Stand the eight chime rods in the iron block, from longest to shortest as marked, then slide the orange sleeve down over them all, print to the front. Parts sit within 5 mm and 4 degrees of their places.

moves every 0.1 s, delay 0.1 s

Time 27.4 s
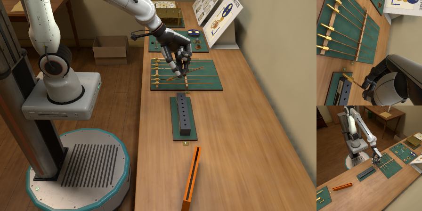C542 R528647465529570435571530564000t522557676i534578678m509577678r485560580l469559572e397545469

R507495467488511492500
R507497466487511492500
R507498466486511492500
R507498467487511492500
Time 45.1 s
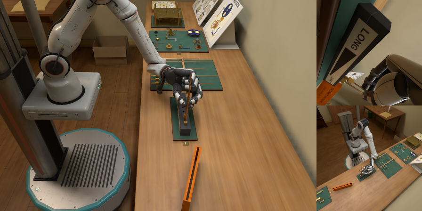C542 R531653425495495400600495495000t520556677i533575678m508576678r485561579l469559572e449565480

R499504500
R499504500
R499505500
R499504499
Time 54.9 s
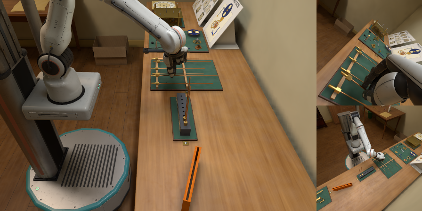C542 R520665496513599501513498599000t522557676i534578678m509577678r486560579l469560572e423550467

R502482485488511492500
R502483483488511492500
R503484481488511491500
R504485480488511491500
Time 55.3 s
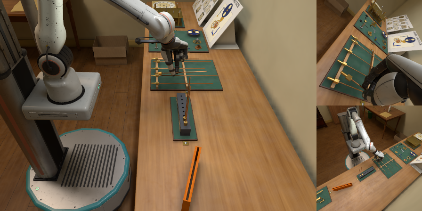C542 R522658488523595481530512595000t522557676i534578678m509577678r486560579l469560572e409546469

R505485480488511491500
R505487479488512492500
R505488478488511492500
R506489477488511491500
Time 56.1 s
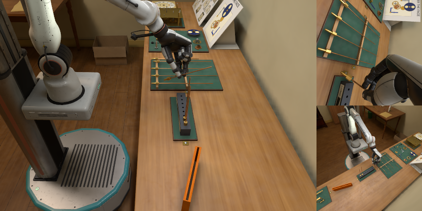C542 R528648468530576442564529571000t522557676i534578678m509577678r486560579l469560572e397545469

R505495481490508493500
R505495481489509494500
R505496480489510493500
R506496480489510493500
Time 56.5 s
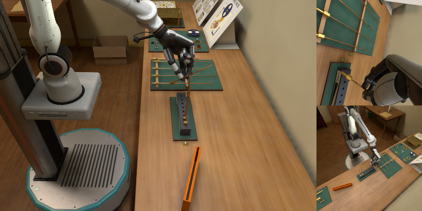C542 R530645458528564428576531557000t522557676i534578678m509577678r486560579l469560572e398545469

R505497480488510493500
R506497478488511492500
R506498478487511491500
R505499479487511491500
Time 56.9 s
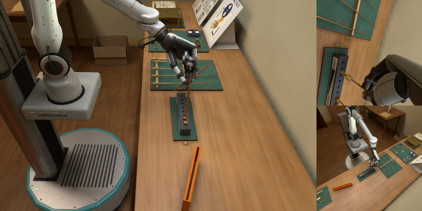C542 R532643449521549416588529539000t522557676i534578678m509577678r486560579l469560572e405546471

R504500480487511492500
R504501481487512492500
R503502483486512492500
R502503484486511492500
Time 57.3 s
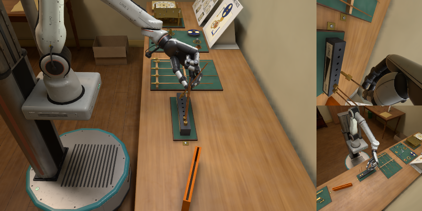C542 R534643440510532406596523518000t522557676i534578678m509577678r486560579l469560572e417548474

R501505485487511492500
R500506486487512491500
R499506489487512492500
R498507490487512492500
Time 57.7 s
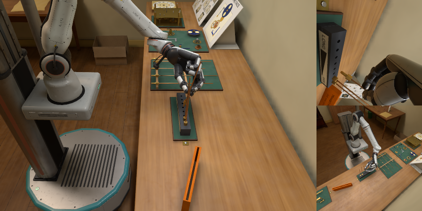C542 R533645435496515401599512498000t522557676i534578678m509577678r486560579l469560572e432554479

R497507492488511493500
R496507494489509494500
R496505496492506496500
R497504497494504498500
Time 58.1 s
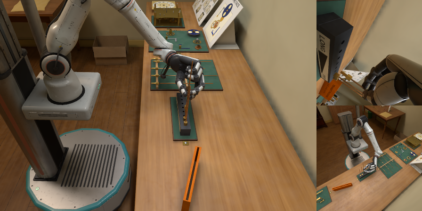C542 R532647432484503401599502484000t522557676i534578678m509577678r486560579l469560572e444561482

R498501498496503499500
hold
hold
hold
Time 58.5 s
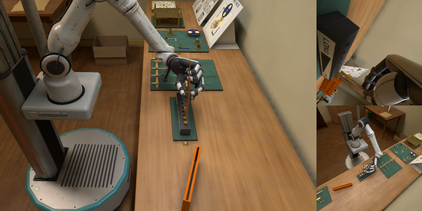C542 R531647432481500402598500481000t522557676i534578678m509577678r486560579l469560572e446563483

R499502500500500501500
R498505500501500502500
hold
hold
hold
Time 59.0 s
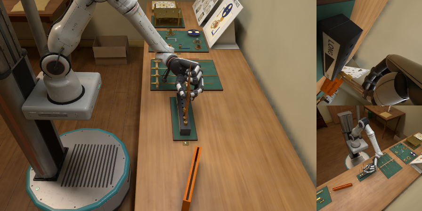C542 R531649432481500402598502481000t522557676i534578678m509577678r486560579l469560572e447564483

R498500499
R498501500
R498502500
hold
R498501499
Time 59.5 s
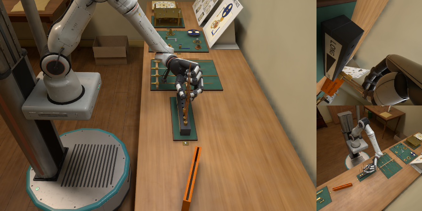C542 R531650432481500402598502481000t522557676i534578678m509577678r486560579l469560572e447564483

R498502499
R499502499
R499502499
R499503499
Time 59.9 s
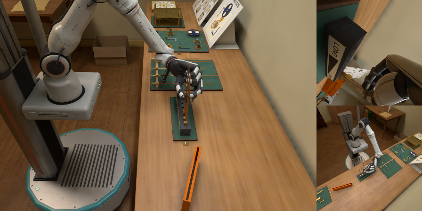C542 R531651432481500402598502481000t522557676i534578678m509577678r486560579l469560572e448564484

R499504500
R499504500
R499504500
R499504499
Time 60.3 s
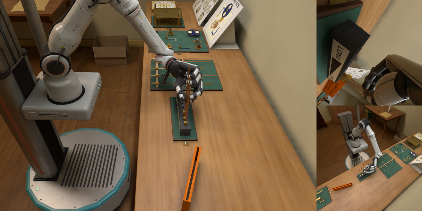C542 R531653432481500402598502481000t522557676i534578678m509577678r486560579l469560572e449566484

R499504499
R499504499
R499503500
R499502500
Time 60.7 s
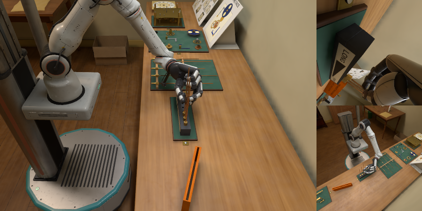C542 R531655432481500402598502481000t522557676i534578678m509577678r486560579l469560572e450567484

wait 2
R499500499t501510497i498494498m500495498r499501500
R499501499t500503499i499498499m500498499r500501500
Rt500499500i500501500m500501500r500499500
Rt500499500m500501500r500499500
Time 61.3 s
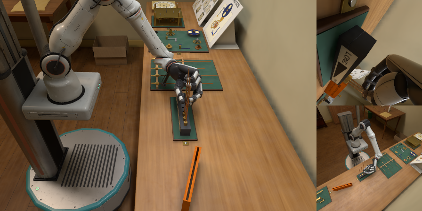C542 R531656432481500402598502481001t521556676i534579678m509578678r486560580l469560572e451567484

R499497502t501499500i501502500m500502500
R500493506t501501500i501500500m500500499
R501490511501499500500t500498500i500502500m500502500
R501488516502498502500r500499502l500499502
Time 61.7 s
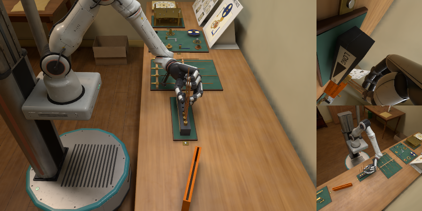C542 R531654434481500402598502481003t522555676i535580678m509579677r486560580l469560572e449566485

R501487520504496504500t500497500i499501500m500502500r500499506l501498505
R500488522506494506500m500501500r500499504l502496506
R499489524508492508500m500501500r500499508l501498507
R498491525510491510500t500499500
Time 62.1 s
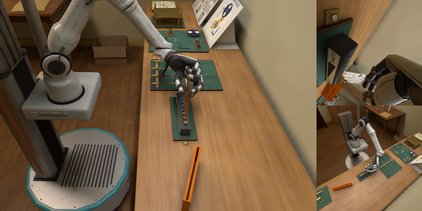C542 R532650443489505401599510489007t521552677i534581678m509581678r486558585l470556578e440560486

R496493528511490511500r500499506l500500505
R495494531511490511500
R494495535511490510500r500500503
R495496538511490510500l501500501
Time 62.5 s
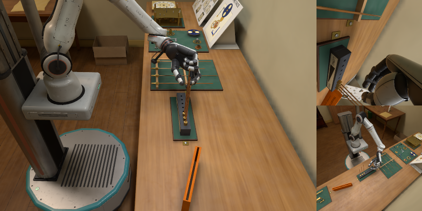C542 R531648458503520402595529509008t521551677i534581678m509581678r486557592l470556584e428553484

R494497541512490511500
R494498542512490511500l500500501
R494498544512490511500
R493499545511490511500
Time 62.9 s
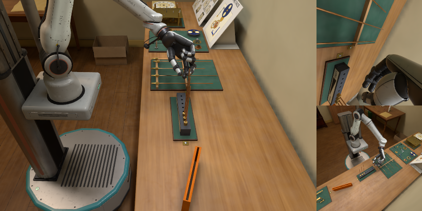C542 R530648475513534407588539527008t521551676i534581678m509581678r486557594l470556584e419550483

R493500547512490511500
R493502547512491512500
R493503547512491512500
R493503547512490511500
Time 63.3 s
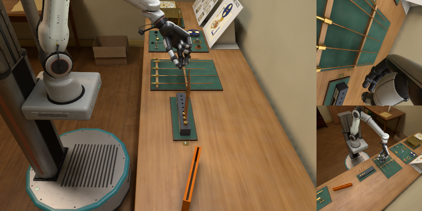C542 R527650499520553417573549548008t521551677i534581678m509581678r486557594l470556585e417549483

R493504546512490511500
R493505544511490512500
R494507543512490512500
R494508542512491511500
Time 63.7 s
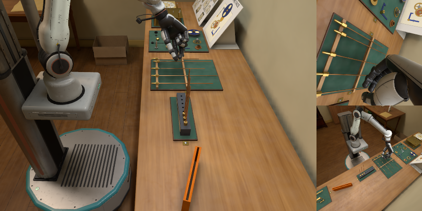C542 R524652517522566428557551564008t521551677i533581678m509581678r486557594l470556585e418550486

R494509540512491511500
R495510536512490512500
R496510533512490512500
R496511530512490512500
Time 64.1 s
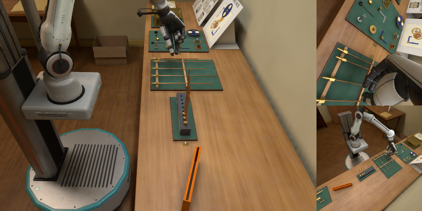C542 R522658538519581444535547581008t521551677i533581678m509581678r486557594l470556585e423553489

R496513527512490512500
R497514522512491512500
R498515517511491512500
R498515513511491511500
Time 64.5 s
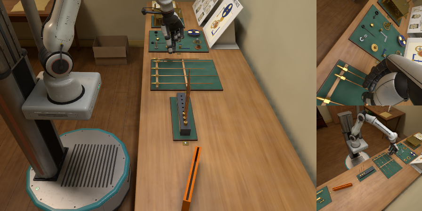C542 R520663548513590458517539590008t521551677i533581678m509581678r486557594l470556585e431556492

R499514509511491510500
R500512505509493509500
R500509502507495507500
R499506500504497505500
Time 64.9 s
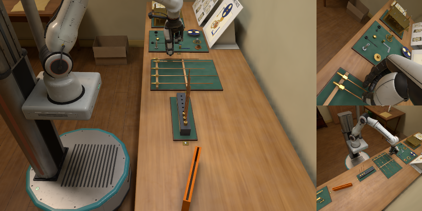C542 R520669553505596471501529596008t521551677i533581678m509581678r486557594l470556585e438561493

R499502499502499502500
hold
hold
R499503499
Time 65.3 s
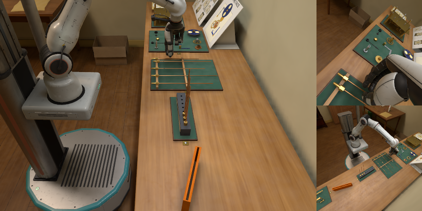C542 R519670554503597474498526597008t521551677i533581678m509581678r486557594l470556585e439561493

R499507499
R498512500
R498514500
R498513500
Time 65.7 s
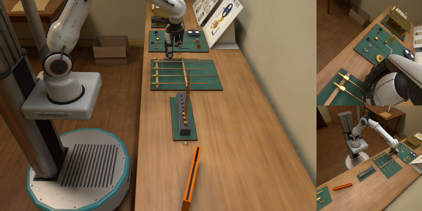C542 R519674554502597474498526597008t521551677i533581678m509581678r486557594l470556585e441562494

R499509499t500502500i500498500m500498500
R500504499t500505500i500496500m500495500
Ri500496500
Rt500504500i500496500m500495500
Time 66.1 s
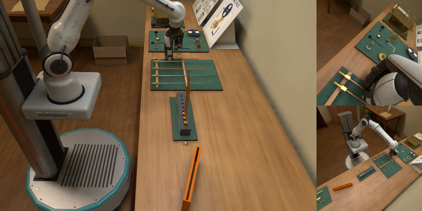C542 R519678554502597474498526597002t521554677i534578678m509578678r486557594l470556585e442563494

Rt500499500i500495500m499500500
Rt500505498i499498499m500498499r500500499l501500499
Rt501512496i499497498m500496497r500500496l501500496
Rt502517494i499496497m500493496
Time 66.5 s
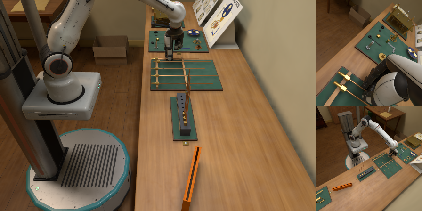C542 R519678554503597474498526597001t521555677i533576678m509577678r486557593l470556584e442563494

Ri499495498r500500496l501501496
Rt501510497i499495498m499495498
Rt500503500i499498500m500498500r500500501l500500501
R498499499t500499500i499500500m500501500
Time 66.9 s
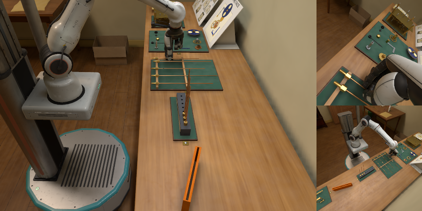C542 R519678554503597474498526597000t522557676i534577678m509577677r486557588l470557579e442563494

Rt500498500i500501500m500501500r500500502
Ri500501500m500501500
Rm500501500
R500498499t500503500i500497500m500497500r499500503l500499503
Rt500505500i500495500m500495500
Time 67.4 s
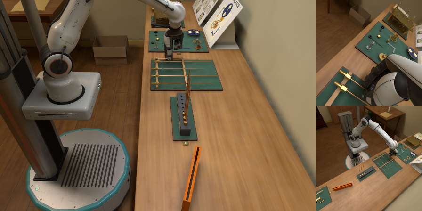C542 R519678554503597474498526597002t522554677i534578678m509578678r486557591l470556582e441563494

R500498500t499500500i500497500m500498500
Rt500506498i499498499m499499499
Rt501512495i499496497m499497497r500500496l501501497
Rt502516494i499494497m499494496l501501496
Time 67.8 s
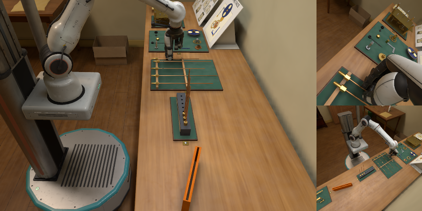C542 R519678554503597474498526597000t521555677i533577678m509577678r486557593l470555584e442563494

Rt502514495r500500496
Ri498493498r500500496l501501496
Rr500501496
Rt501510497i499495498m500495498r500500498
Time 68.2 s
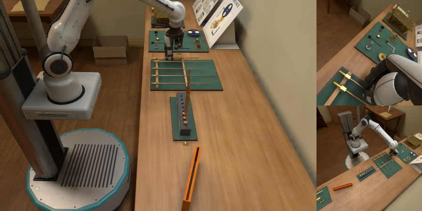C542 R519678554503597474498526597000t522557676i533577678m509577677r486557587l470557578e442563494

Rt500503499i500498499m500498499r500500501l500499501
R498499499t500499500i501501500m500501500r500500503l500499502
Rt500499500i500502500
R499498499t500499500i500502500m500502500l500500501
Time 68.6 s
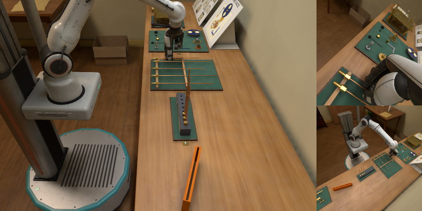C542 R519678554503597474498526597002t521555676i534578678m509578678r486557589l470556580e441563494

R500495499i500502500
R500491499m500501500
R500486499
R500483499t500499500i500501500m500501500r500500501l501500501
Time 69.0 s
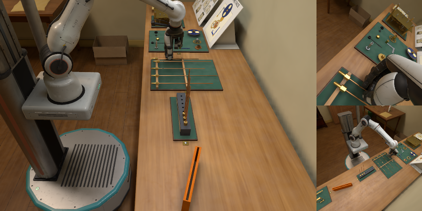C542 R519676554503597474498526597004t521554676i534580678m509579678r486557589l469556580e441562493

R500486499t500498500m500502500r500500503l501500502
R499490499l500500502
Rt500498500i499501500r500500503l500500503
hold
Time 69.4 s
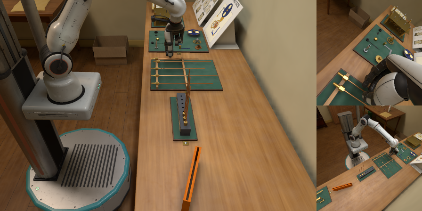C542 R519670554503597474498526597007t521552676i534581678m509581678r486557592l469556583e439561493

hold
Rr500500501
R499498499501500500500
R499498499502500500500
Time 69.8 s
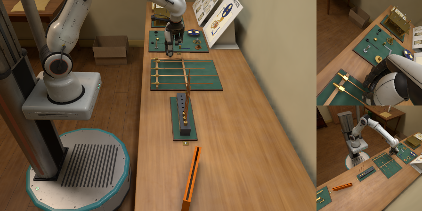C542 R519670554503597475498525597008t521552676i533582678m509581678r486557594l469556584e439561493

R499498498504500500500
R499499497508500500500
R499499497512500500500
R499499496513500501500
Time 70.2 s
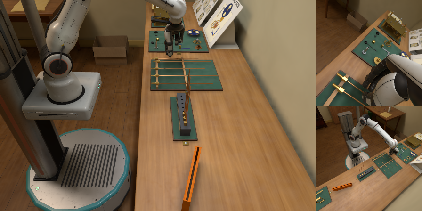C542 R519670554502599488498512599008t521552676i533582678m509581678r486557594l469556584e439560490

R498498496512500501500
R499498497509500500500
R500499498507500500500
hold
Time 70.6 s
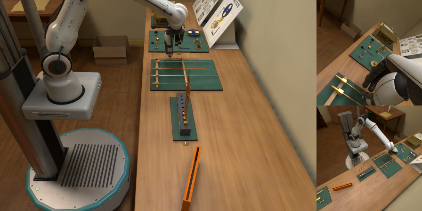C542 R519670554502600500497500600008t521552676i533582678m509581678r486557594l469556584e439559486

hold
hold
R498502499
R497506498
R497512498500499500500
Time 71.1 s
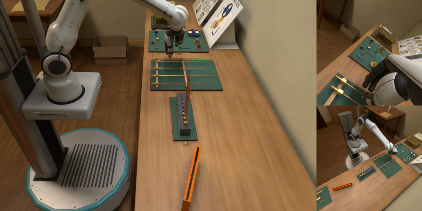C542 R519672554502600500497500600008t521552676i533582678m509581678r486557594l469556584e439559487

R498514498
R498512499
R498508499t500501500i500497500m500498500
R499504499t500503500i500495500m500496500
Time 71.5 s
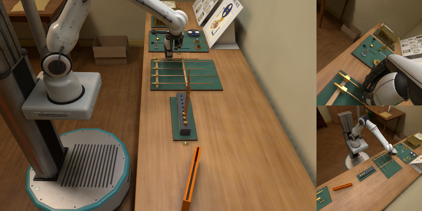C542 R519677554502600500496500600008t521552676i533582678m509581678r486557594l469556584e441561487

R501500499i500495500m500495500
Rt500503501i500495500m500495500
Rt500499500i500499500m500499500
R499499499t501505498i499498499m500499499r500500499
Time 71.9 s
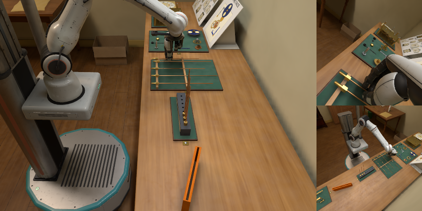C542 R519677554502600500496500600002t521553677i534576679m509576678r486557594l469556584e442561487

Rt501511496i499496498m500497498r500500496l501500496
Rt502514495i499493497m499494497
Rt501513496r500500496l501501496
R499498499m499493497r500500496l501501497
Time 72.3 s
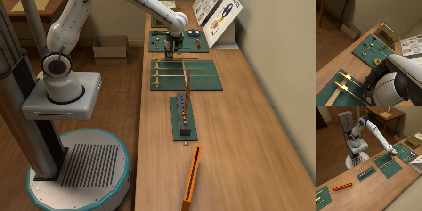C542 R519678554502600500496500600000t522556676i534576678m509576678r486557590l470556581e442561487

R499496499r500500496l501501497
R499492499499500499500m500494497r500501496l500501497
R499486498499501498500r500501496l500501497
R499481496498502497500
